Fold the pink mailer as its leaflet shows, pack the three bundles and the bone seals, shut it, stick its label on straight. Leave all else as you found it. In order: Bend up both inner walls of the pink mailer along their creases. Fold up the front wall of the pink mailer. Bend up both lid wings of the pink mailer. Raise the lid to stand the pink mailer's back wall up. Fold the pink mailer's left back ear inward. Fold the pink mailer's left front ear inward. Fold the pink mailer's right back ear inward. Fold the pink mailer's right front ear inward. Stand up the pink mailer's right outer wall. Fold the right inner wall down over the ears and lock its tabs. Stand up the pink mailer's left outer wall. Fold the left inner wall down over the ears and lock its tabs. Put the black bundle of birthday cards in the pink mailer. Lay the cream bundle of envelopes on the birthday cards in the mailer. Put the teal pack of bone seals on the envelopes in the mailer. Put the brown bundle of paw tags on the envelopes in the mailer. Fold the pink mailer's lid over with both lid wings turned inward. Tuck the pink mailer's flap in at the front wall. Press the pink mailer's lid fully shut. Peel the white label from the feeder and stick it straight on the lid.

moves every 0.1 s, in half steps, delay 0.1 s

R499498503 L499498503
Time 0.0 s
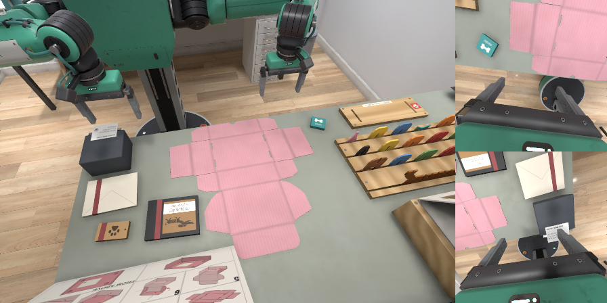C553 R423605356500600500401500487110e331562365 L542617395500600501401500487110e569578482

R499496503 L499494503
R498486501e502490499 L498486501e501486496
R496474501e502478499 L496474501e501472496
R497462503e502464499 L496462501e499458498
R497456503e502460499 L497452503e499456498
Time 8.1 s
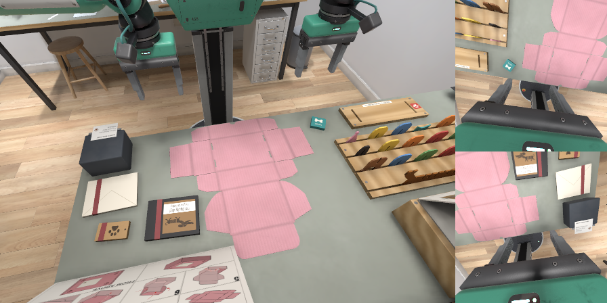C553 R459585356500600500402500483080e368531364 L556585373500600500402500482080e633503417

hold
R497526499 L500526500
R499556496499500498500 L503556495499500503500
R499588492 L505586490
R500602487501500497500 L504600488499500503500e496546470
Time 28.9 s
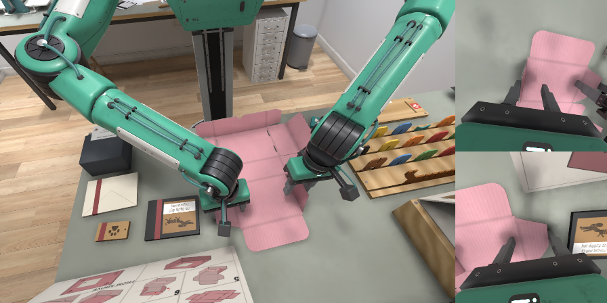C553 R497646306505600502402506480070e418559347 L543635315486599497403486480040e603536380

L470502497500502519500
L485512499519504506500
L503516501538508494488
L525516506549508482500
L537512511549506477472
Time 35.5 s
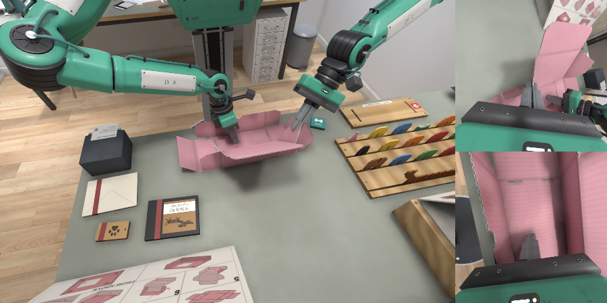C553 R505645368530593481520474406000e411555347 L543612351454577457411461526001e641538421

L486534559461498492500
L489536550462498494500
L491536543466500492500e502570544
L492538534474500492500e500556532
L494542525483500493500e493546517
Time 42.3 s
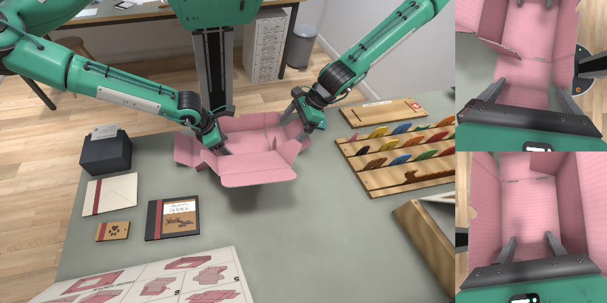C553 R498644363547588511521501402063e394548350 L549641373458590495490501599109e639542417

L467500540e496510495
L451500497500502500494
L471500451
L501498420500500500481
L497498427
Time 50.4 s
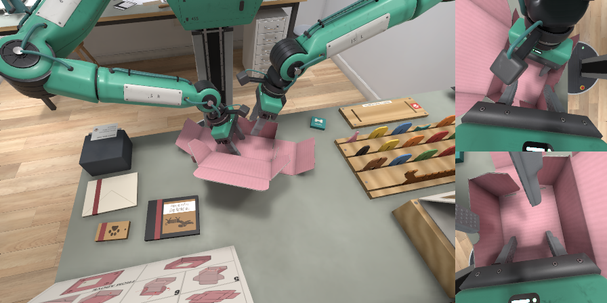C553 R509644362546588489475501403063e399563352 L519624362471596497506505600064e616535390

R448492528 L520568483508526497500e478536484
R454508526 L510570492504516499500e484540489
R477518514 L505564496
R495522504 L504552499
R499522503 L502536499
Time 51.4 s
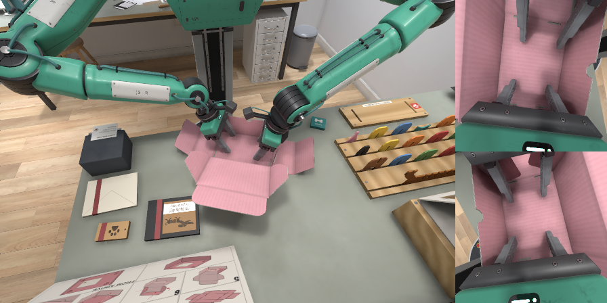C553 R501644366546588489475501403063e391564355 L524646358472596508525500597064e612547387

R491522486499472504500 L502512514502472499500
R489522480499466504500 L501512516502468499500
R488522477497466505500 L500512519502466499500
R489522474497468505500 L498512520502466499500e506508506
R491522473497470505500 L497512518502470499500e506504504
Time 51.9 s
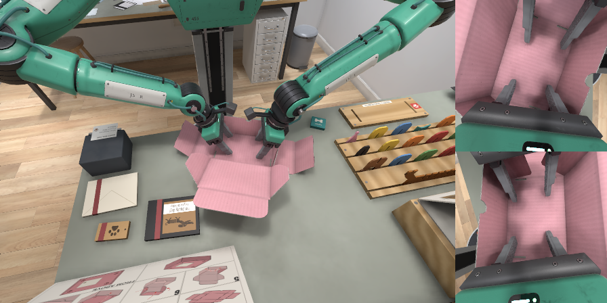C553 R500644365548588501499501400063e392554352 L524646360472596501502500600063e615547389

R494520477497474503500 L497512516503476501500
R495520478497482503500 L496512514503482501500
R494520483497490503500 L497514509
L496516508502494499500
hold
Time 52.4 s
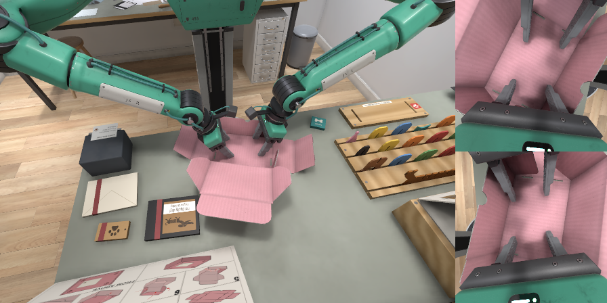C553 R500644362547588509517502401063e397546349 L524646361472596495484500599064e616548390

hold
R493506485 L499502509
R493494479497500503508e503482497 L499490511503500501508
R494492483 L500488506
R499492492498500501512 L499490503500500500512
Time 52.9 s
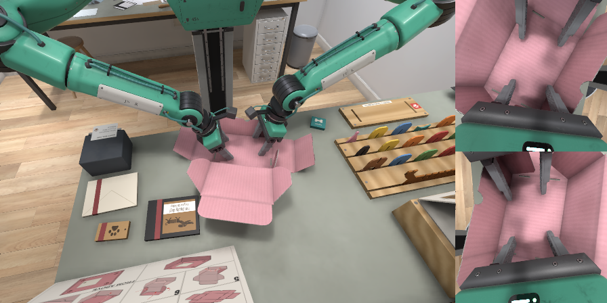C553 R499644360546589509517501402072e397545349 L524646362472596496483499599072e616548390

hold
R499496498497500499511 L501498502500500500511
hold
R499500498500500500509 L501500502500500500510
hold
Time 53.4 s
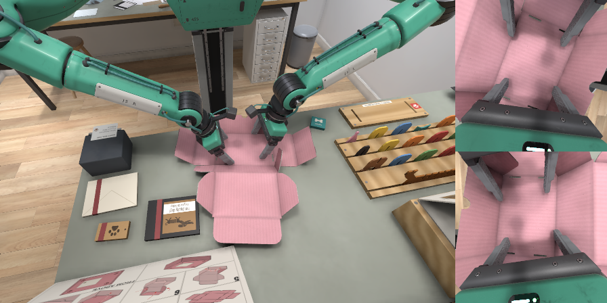C553 R499643358546588509518500402094e397543349 L524644362471596496483499599094e617547391

hold
hold
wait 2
R498500501498502501461 L499502504502500499460
L497508505
R497500505 L497512503
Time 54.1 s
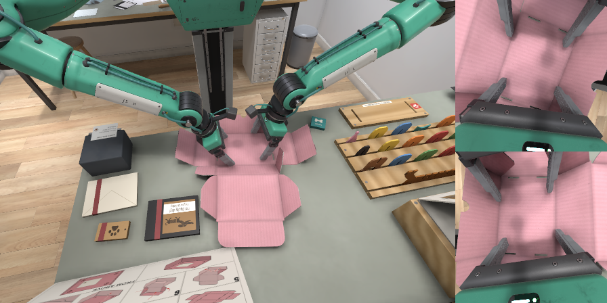C553 R499643358546589509518500402098e397543349 L524644362471596496482499598098e616547391

R497498511 L497516503
R499496515 L499518503
R499498511
hold
hold
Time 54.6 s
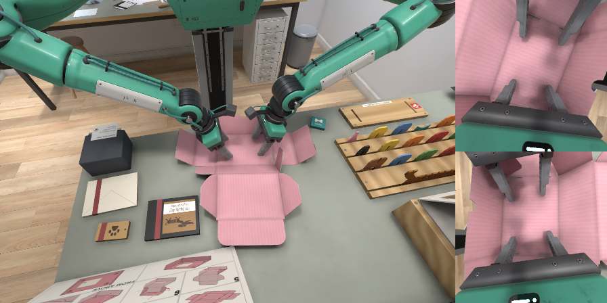C553 R499643361546589508517500402064e396544349 L523646362472596495482500598064e616548390

hold
hold
hold
R502500520502522499486 L499484503501500497500
R507502535502540499500 L498450501501502496540e498466494
R506508530500534500500 L498414494501504489540e494436487
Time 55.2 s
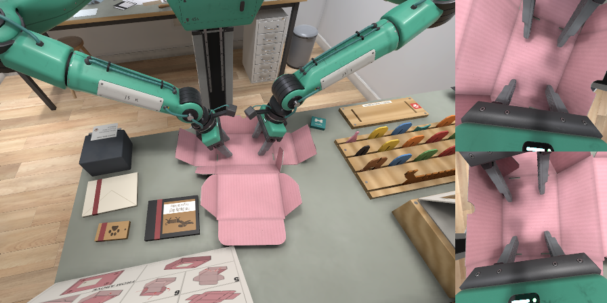C553 R499643362546589505508501400050e395545350 L524644362473596496482499598064e616548390

R502514514 L509404489501504483540e489424485
R499520504 L528422482501504477521
R499524503 L548446474500506475500
R499526503 L560476476501504477500
L557496481501502483500
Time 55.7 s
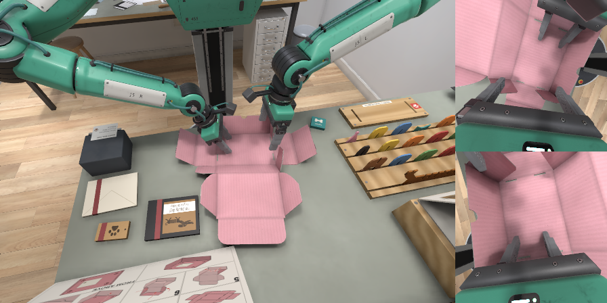C553 R500644365547588499497501400050e393553351 L529626358488599496486502599110e614531388

L535510491
L514518498501502496500
L503518501
L500512500
L499510504498502501500
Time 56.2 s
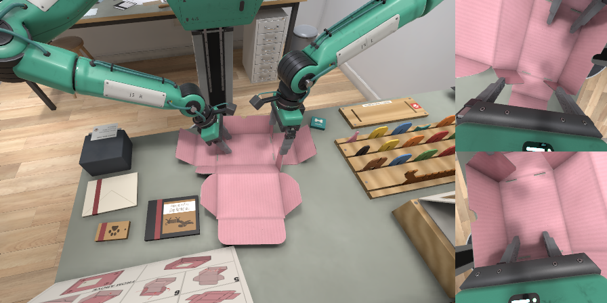C553 R500644365547588500497501400050e393553351 L536628355496600497488503599110e615531389

L498510507496504501487
L499512511496504499500
L499514511496504499482
L499516511497508499500
L499516511498508501487
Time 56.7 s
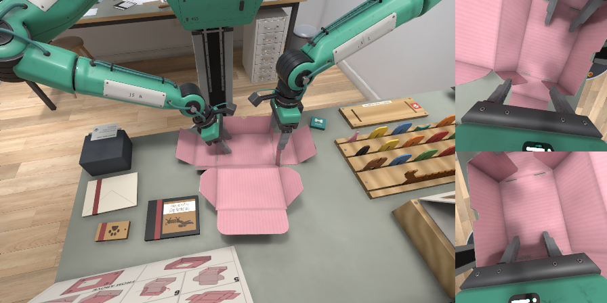C553 R500644365547588500497501400050e393553351 L536628356496600493491507599083e615531389

L500518513498510501500e495506497
L499518511498512501488
L500520513500512500500
L501518510500510500489
L502520512500508500500
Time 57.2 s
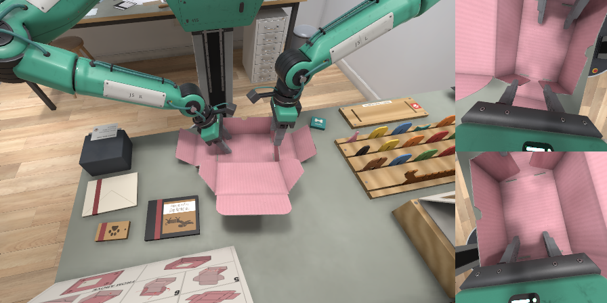C553 R500644365547588500497501400050e393553351 L536630358496599491500509600045e615531389

L501518510502504499491
L500522513504502501500
L499520511508500499491
L500524513515500499500
L501522510519500500492
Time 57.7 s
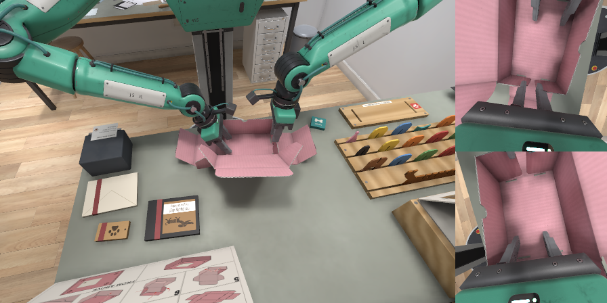C553 R500644365547588500497501400050e393553351 L535632359496600492503508600021e615532389

L501526508
L500526506
hold
hold
hold
R493506504499500509503 L502524506
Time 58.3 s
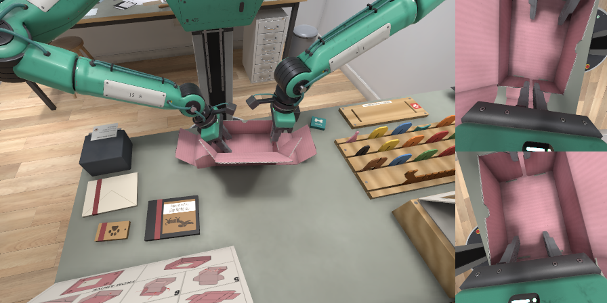C553 R500644365547588500497501400050e393553351 L535633360496600500503500600009e614533388

R480490504498500513508 L502526506
R446486501 L502526506
R414488495499498504520
R393496489e409462538
R397498481500500500517e412470546
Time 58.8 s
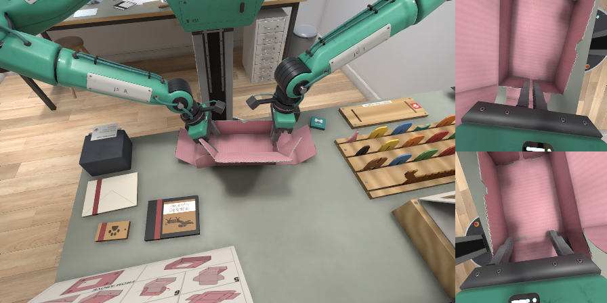C553 R489642365542591499497500400077e386548354 L536634360496600500503500600009e614533388

R415498471e421484547
R438496459500500500515e440498541
R469496437e476494516
R495496422e510490492
R532498439e539496472
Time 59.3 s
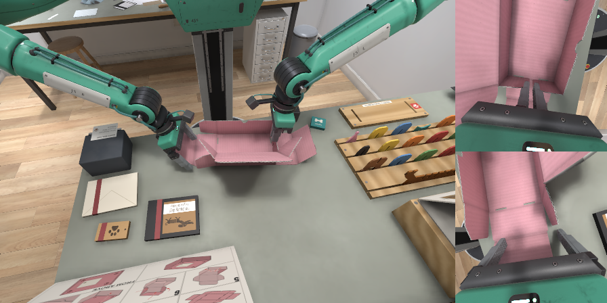C553 R470641353542591499498500400110e368544364 L535634360496600500503500600009e614533388

R556500479501500502484e550508467
R544504524e533510479
R518504553500500500462
R498504564
R498502558500500500478
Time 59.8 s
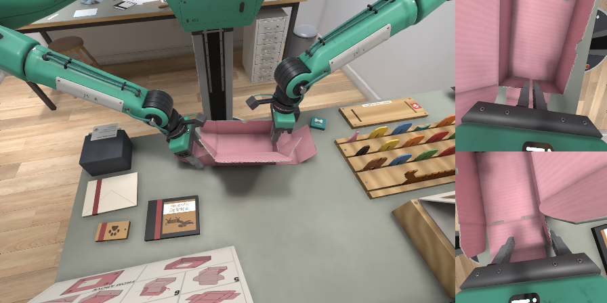C553 R478642354542591500498501400068e376545359 L535634360496600500503500600009e614533388

R513502544
R532502532500500500491
R548500524
R556500517498500501503
R559500508490500501500
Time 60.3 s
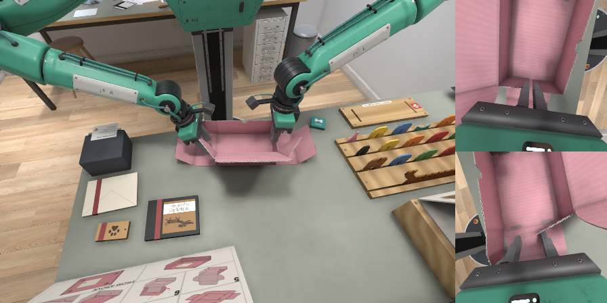C553 R482642363542591499497500400042e378550358 L535634360496600500503500600009e614533388

R557502500481500500513e554526478
R551498489477500499500
R543498484477500499512
R534498481485500501500
R523500482
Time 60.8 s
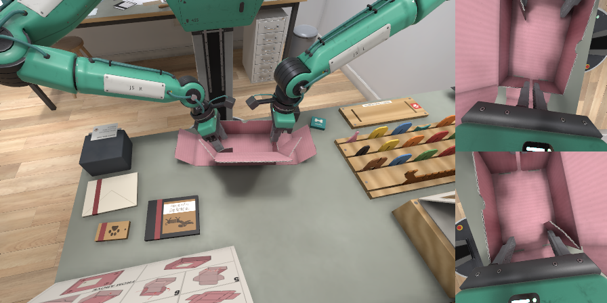C553 R497642362541590484497484401070e390556353 L535634360496600500503500600009e614533388

R515500487
R503500497502500499490
R485500507508500499500
R465500516515500499500
R444500521521500499500
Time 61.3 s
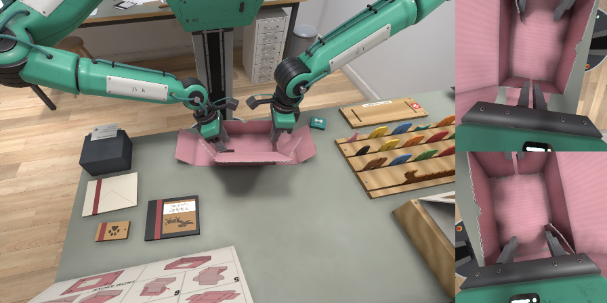C553 R497642360541590487497487401060e392556352 L535634360496600500503500600009e614533388

R429500521525500498516
R423500517518500498500e434470530
R428500513e440474530
R454500509e463486521
R484500503501500502500
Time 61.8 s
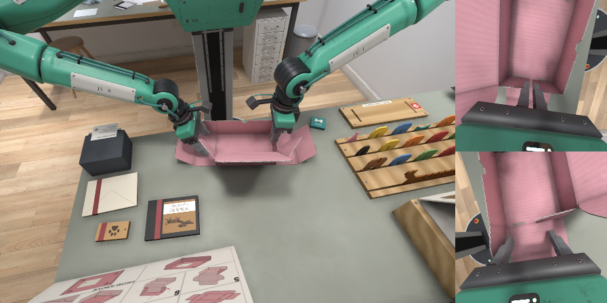C553 R479642365542591499497500400076e376550359 L535634360496600500503500600009e614533388

hold
hold
R503500501
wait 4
R502500499
hold
R502500499
hold
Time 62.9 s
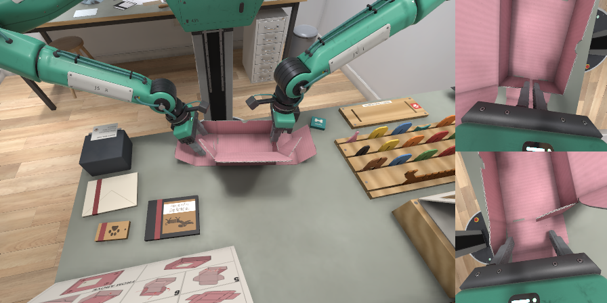C553 R479642365542591499497500400076e375549360 L535634360496600500503500600009e614533388

hold
R472498518500500500522
R449496538500500500531
R457496561
R490498571
R527502544
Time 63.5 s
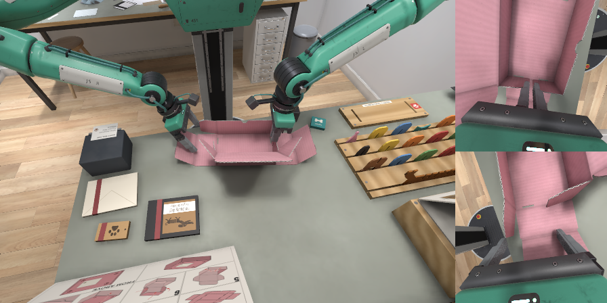C553 R472642372542591499497500400107e367550365 L535634360496600500503500600009e614533388

R551502506500500500485
R541502470e541496470
R515502451500500500465
R496502444
R494502451500500500474
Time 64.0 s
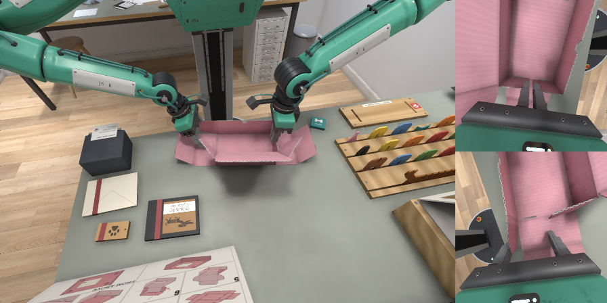C553 R478642370542591499497500400064e373552361 L535634360496600500503500600009e614533388

R510498461
R529498472500500500483
R547498482
R554500491
R560498497e558506470
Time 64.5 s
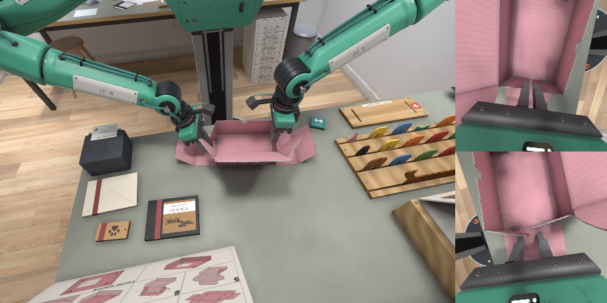C553 R483642363542591499498500400028e378550358 L535634360496600500503500600009e614533388

R559500500500500500518
R552500504
R541500510500500500527
R533498512
R525500513
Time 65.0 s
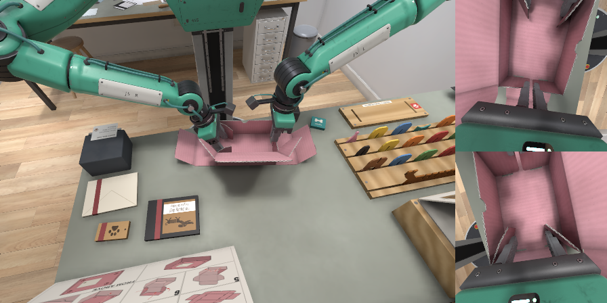C553 R497642363542591500498501400060e391552352 L535634360496600500503500600009e614533388

R515500508
R505500503500500500490
R486498496
R465498490500500500497
R441500488
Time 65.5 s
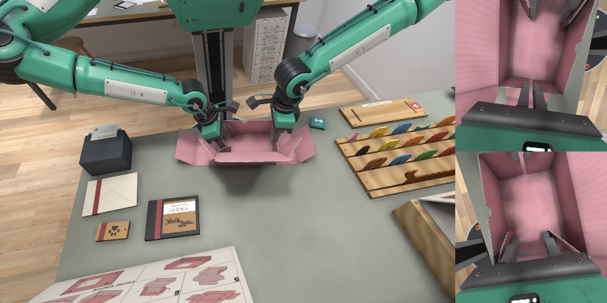C553 R498642364542591500498501400047e393554351 L535634360496600500503500600009e614533388

R428496492500502500516e439474524
R425468495503510501500e430458530
R432438499508522504524e429452534
R444434502520550510500
R454446502530576515500
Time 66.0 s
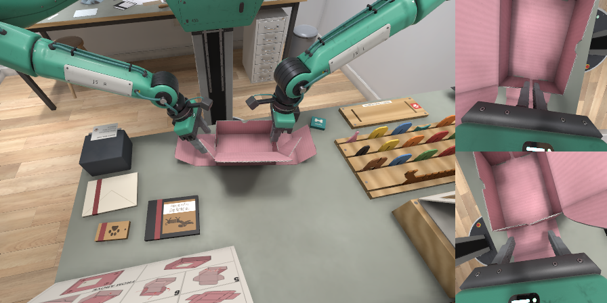C553 R480634362540592498486504401071e376546359 L535634360496600500503500600009e614533388

R461460502534594514500
R465470501531600511500e476494516
R465488501524604503500
R467508502513604496500
R468528504506600492500
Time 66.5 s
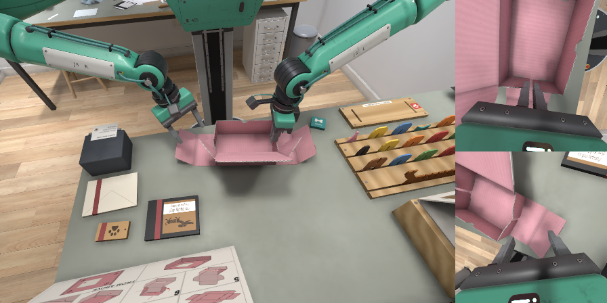C553 R469627362530595493416522450071e367544365 L535634360496600500503500600009e614533388

R472538503503588491500
R484556501502562493500e493552517
R494568500499530498500e508544504
R500552500500510500500e510528499
Re504508499
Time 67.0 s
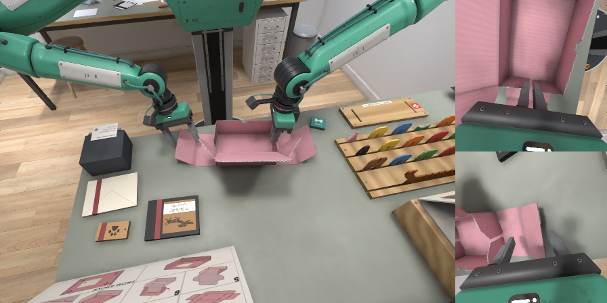C553 R464638363527594480404528501071e363557371 L535634360496600500503500600009e614533388

hold
hold
R509492501496502499460
R517486501492502501460
R519486500492502503460
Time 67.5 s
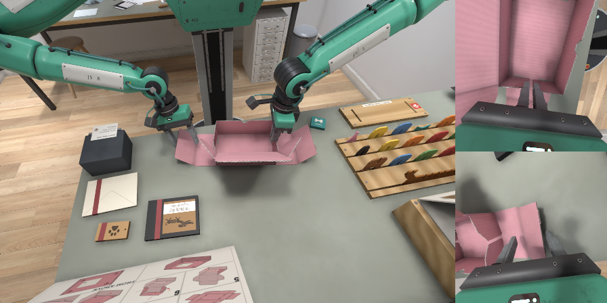C553 R465640363527594479404528503061e363558371 L535634360496600500503500600009e614533388

R519488500495502504460
R517490501497500505500
R513490500499500509500
R516476499499502515500
R525462498499502521500
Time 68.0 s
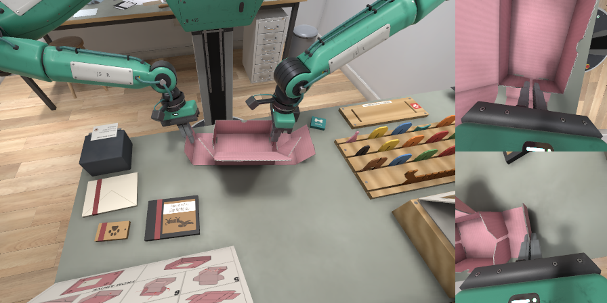C553 R468637363521594475403523502001e368559367 L535634360496600500503500600009e614533388

R534452499501500527500e584472441
R542450499499500530500
R552452498499500530500
R558458498499500530500
R561468499499500530500
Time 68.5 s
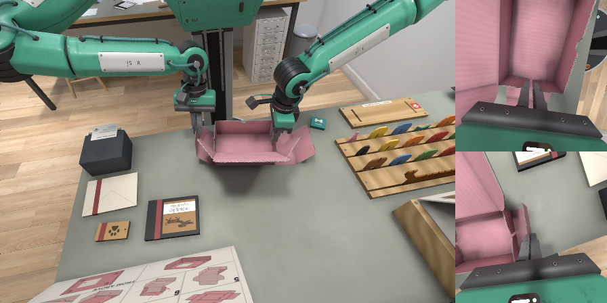C553 R476625363494597475400495502001e390553352 L535634360496600500503500600009e614533388

R560476497501502527500e618484467
R558484498500502525500e610486476
R549490496499502521500
R528496497
R501500497499500496512
